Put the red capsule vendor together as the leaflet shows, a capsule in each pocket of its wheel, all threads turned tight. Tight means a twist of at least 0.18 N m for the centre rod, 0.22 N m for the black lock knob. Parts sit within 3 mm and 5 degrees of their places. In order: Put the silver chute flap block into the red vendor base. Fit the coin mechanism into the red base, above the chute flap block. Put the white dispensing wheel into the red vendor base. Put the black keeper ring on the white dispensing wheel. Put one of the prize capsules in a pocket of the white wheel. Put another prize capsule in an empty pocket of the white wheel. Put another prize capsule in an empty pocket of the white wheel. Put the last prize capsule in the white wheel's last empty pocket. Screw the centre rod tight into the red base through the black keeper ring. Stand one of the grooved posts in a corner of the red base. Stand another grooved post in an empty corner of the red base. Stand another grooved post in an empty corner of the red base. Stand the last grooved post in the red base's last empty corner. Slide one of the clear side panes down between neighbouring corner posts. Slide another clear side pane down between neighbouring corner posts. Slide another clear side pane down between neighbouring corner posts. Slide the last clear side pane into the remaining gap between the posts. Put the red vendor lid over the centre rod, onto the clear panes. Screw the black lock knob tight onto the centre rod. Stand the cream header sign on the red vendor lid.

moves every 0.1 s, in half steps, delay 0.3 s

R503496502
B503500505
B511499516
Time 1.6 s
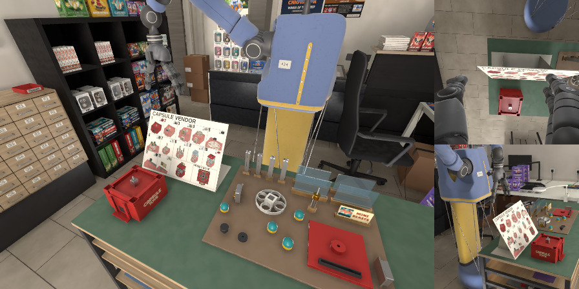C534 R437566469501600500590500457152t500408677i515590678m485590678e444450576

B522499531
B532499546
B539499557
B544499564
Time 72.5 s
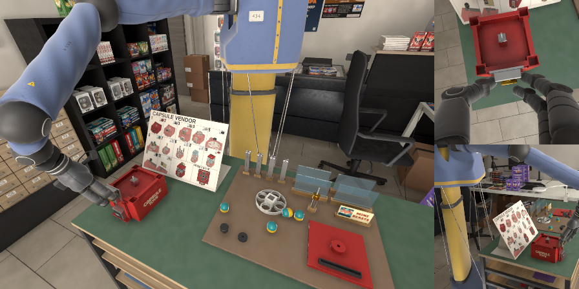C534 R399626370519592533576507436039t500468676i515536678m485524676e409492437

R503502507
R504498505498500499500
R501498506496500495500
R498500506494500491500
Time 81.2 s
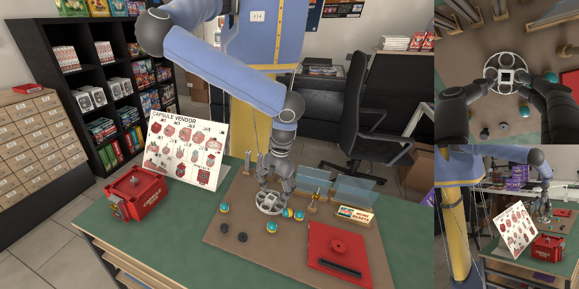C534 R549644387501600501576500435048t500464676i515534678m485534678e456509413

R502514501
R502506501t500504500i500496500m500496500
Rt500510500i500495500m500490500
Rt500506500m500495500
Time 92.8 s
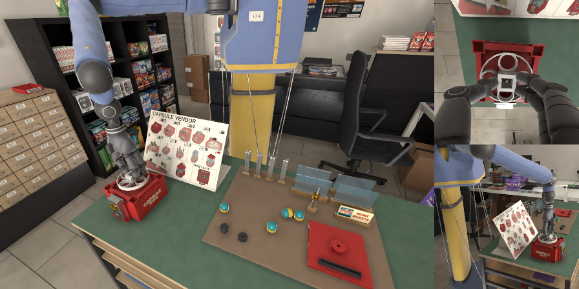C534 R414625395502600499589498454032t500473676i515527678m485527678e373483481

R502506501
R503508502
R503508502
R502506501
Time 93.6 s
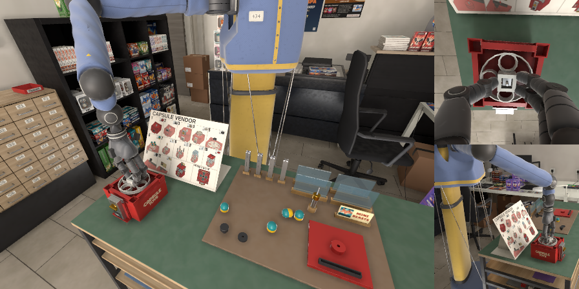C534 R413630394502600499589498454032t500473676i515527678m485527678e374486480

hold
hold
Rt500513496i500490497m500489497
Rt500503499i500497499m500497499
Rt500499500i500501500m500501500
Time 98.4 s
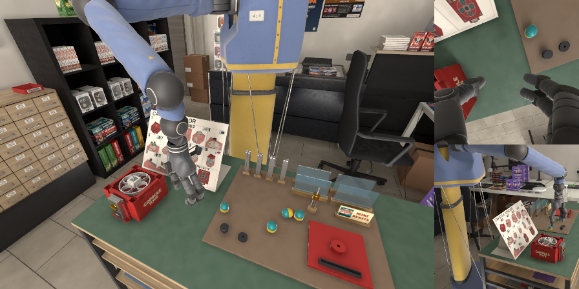C534 R471628370501600499567499425069t500446677i515540670m485536664e403490442

R584522468499518502500t500512486i500498500m500497500
R583526469499516502500t500510494i500496499m500498499
R582526468498516499500t500496504i500499500m500499500
R579532471498514499500t500497501i500499500e574536465
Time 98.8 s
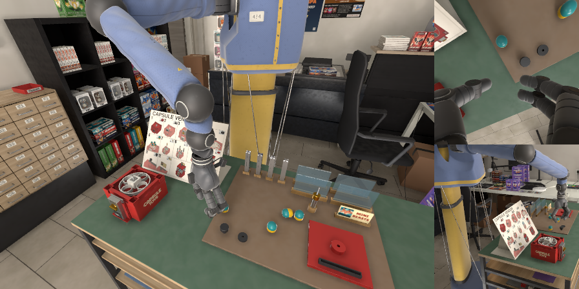C534 R489633362501600499555499417048t500461665i515533661m485531660e417496431

R574534473497512501500t500500496e574534468
R564536476497508501500t500505494e567536475
R550538483497504501500t500504497e554536484
R532534488t500501499i500498499m500498499e541530489
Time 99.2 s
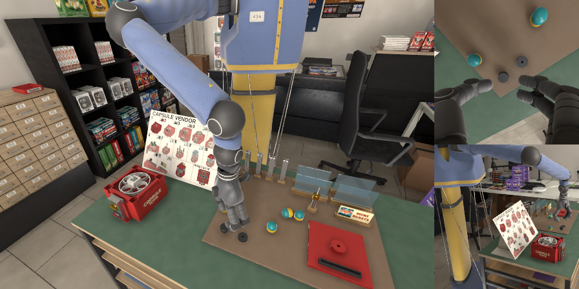C534 R507640354501600499545499411045t500463663i515530660m485530660e433504422

R519530493t500502500i500500499m500500499
R511522498498500499500i500501500m500501500
R504514501i500501500
R503508502
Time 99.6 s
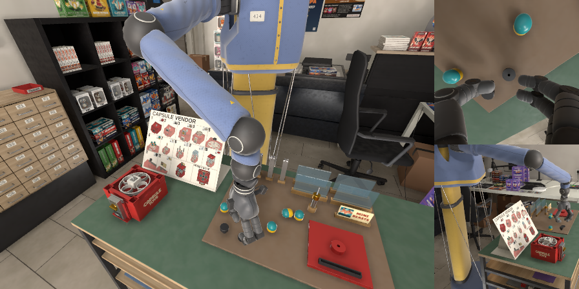C534 R516649350500600499543499410040t500467659i515529660m485529660e446510417

R502502504
R501500503
hold
hold
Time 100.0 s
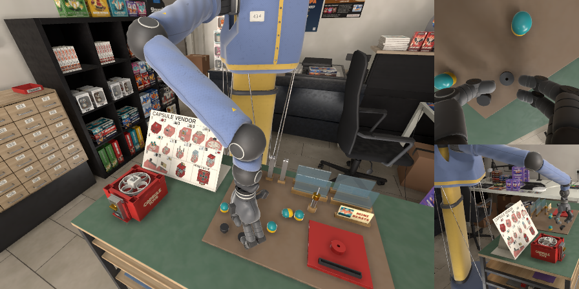C534 R517653350501600499543498410039t500468659i515530660m485530660e448513417

hold
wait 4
R504514501502502501500
R504528501
R504530501
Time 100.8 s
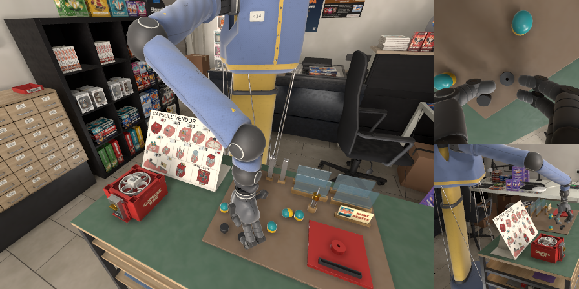C534 R517653350501600498543498410039t500468659i515530660m485530660e448513417

R502520501
R502512504
R501504503t500504500i500496500m500496500
Rt500512500i500488500m500488500
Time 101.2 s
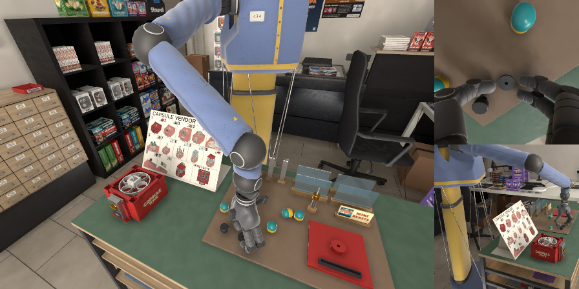C534 R518659350501600500542499409039t500469659i515530660m485530660e451517417

R502498501500500500500t500504498i500497499m500496499
Rt500510495i500492497m500492496
Rt500515492i500488494m500488494
Rt500517492i500486494m500486494
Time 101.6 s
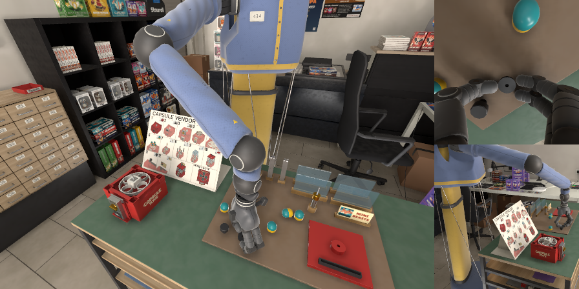C534 R518660350501600499542499409026t500475659i515524660m485524660e451518417

R501492503
R494476506t500516491i500485493m500486493
R484456509500498500500m500486494e477472502
R467440517500496500500i500487494m500487494e457458507
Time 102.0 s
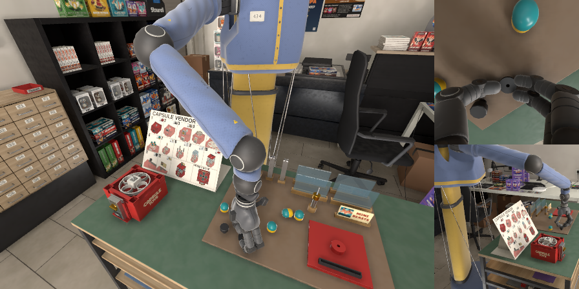C534 R518660350501600499542499409022t500478657i515522659m485522659e451518417

R449434526500492500500t500515491e439456515
R426434535500488500500i500488495m500488495e419456527
R410436541503484499500t500514492i500489495m500489495e411452536
R398442545503480499500t500513492e409452542
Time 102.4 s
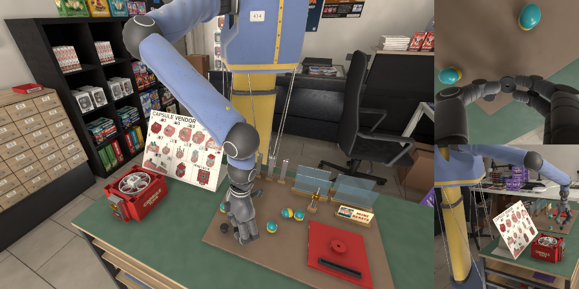C534 R512650352501600499544499410022t500478658i515522659m485522659e444512418

R392446546503478499500m500490495
R390452549503476499500i500490495
R387458550502476501500t500512493e413462562
R386458548502476501500e419462563
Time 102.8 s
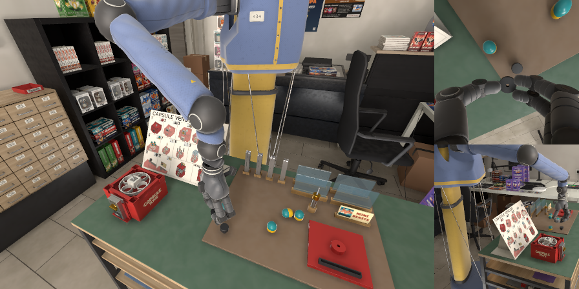C534 R491637361501600499555498417021t500478658i515522659m485522659e424501427

R387458550503476499500m500491496e419468571
R386458551503476499500e425466572
R386460551502476501500
R387462550502476501500
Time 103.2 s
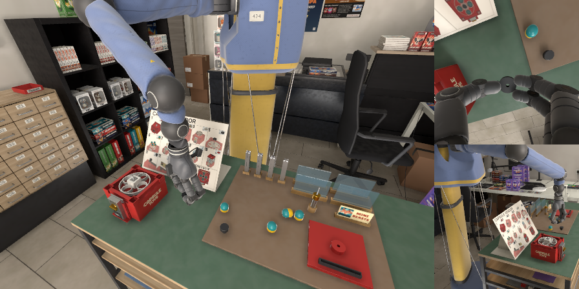C534 R466628372501600499570498428022t500478658i515522659m485522659e403491442

R388470552502478501500
R390476549502480501500e446484577
R396490548502484501500e455486566
R411504539502488501500
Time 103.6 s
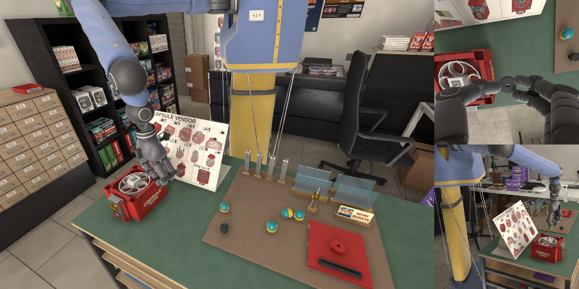C534 R441620383502600500582498443022t500478658i515522659m485522659e386484460

R429516530502492501500
R455526520
R477528513499498502500
R491520506
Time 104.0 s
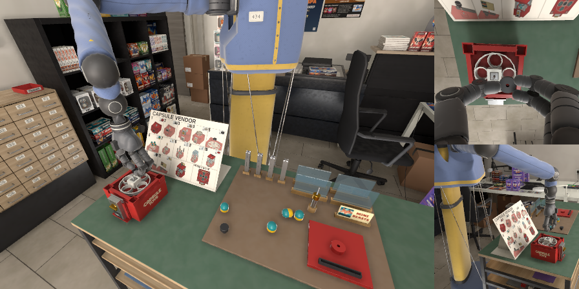C534 R419620392502600501588498452022t500478658i515522659m485522659e376482476

R498512503
R503504502
hold
R503496502
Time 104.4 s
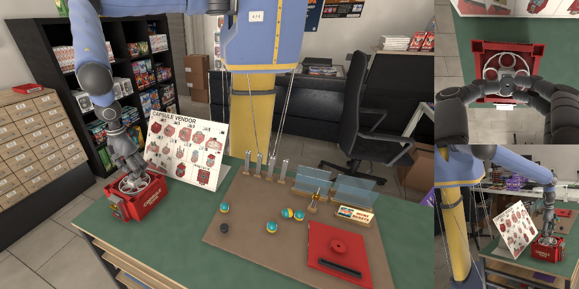C534 R414626394502600501589499454022t500478658i515522659m485522659e374484480

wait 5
R501498503
R501500503
R501504503
R501506503
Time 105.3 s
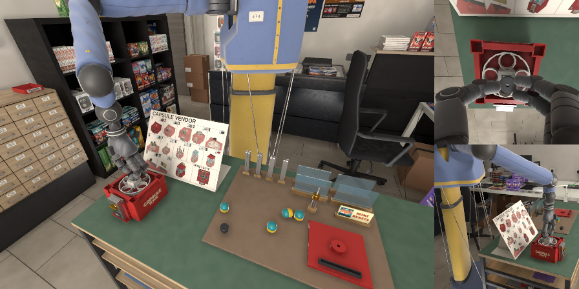C534 R414627394502600500589499454022t500478658i515522659m485522659e374485480

R501508503
R503508502
R503508502
R501508503
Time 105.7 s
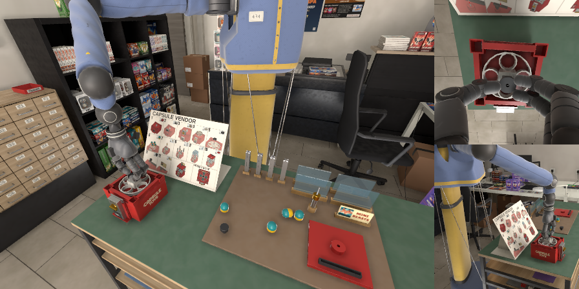C534 R413628394502600500589499454022t500478658i515522659m485522659e374485480

R501508503
R502506501
R502502501
hold
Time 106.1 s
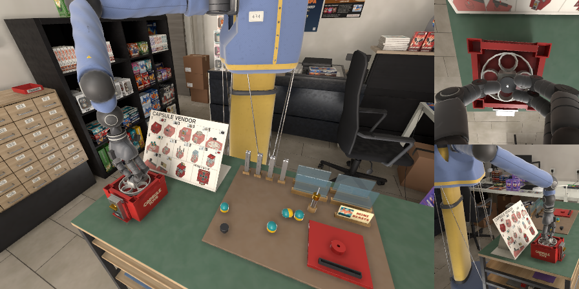C534 R413631395502600501589499454022t500478658i515522659m485522659e375486479

hold
Rt500508495i500494498m500494498
Rt500502499i500498500m500499500
Rt500499500i500501500m500501500
Rt500497501i500502500m500502500
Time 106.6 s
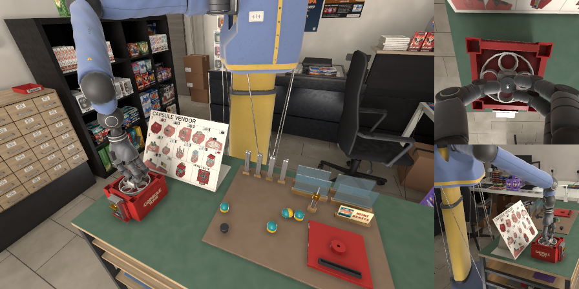C534 R413632394501600500589499454022t500478658i515522660m485522659e375487479

Rt500496500i500504499m500504499
Rt500495500i500503500m500503500
Rt500497500
hold
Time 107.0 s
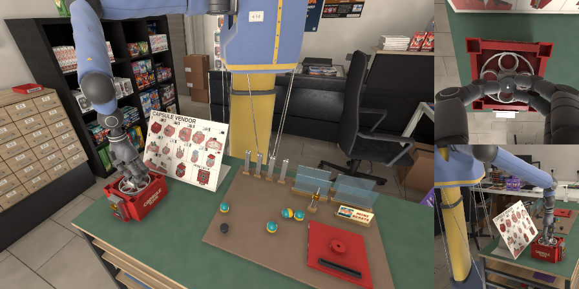C534 R413632394502600500589499454023t500477658i515523660m485523660e375487479

R503490502
R503470502e499484502
R502454501e497480505
R503456502
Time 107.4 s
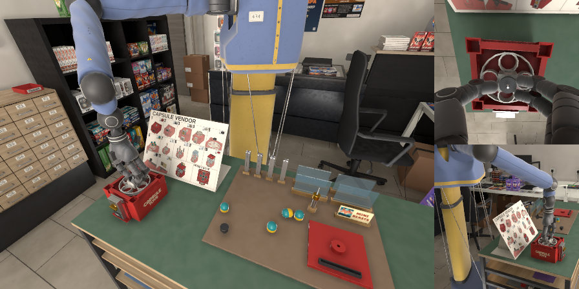C534 R413632394502600500589499454030t500473658i515526660m485525660e375487479

R502472504
R502486501
R502494501
hold
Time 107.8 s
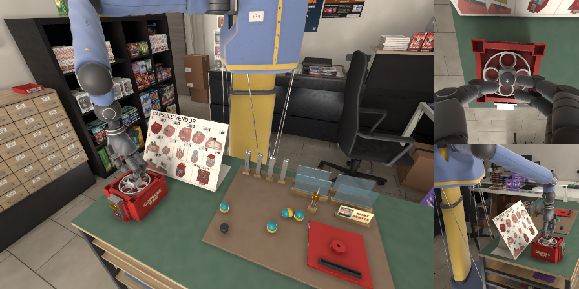C534 R413625395501600500589499454030t500473658i515526660m485525660e374483481

hold
Rt500499501i500501501m500501501
Rt500489511i500511510m500511510
Rt500471519i500532519m500533519
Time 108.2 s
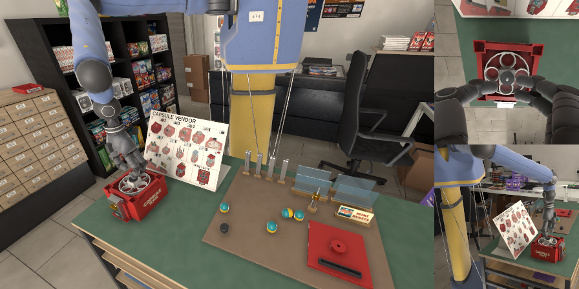C534 R413623394502600500589499454030t500473658i515526660m485525660e373483481

Rt500450518i500549518m500549518
Rt500452509i500552508m500552508
hold
Rt500482497i500517497m500517497
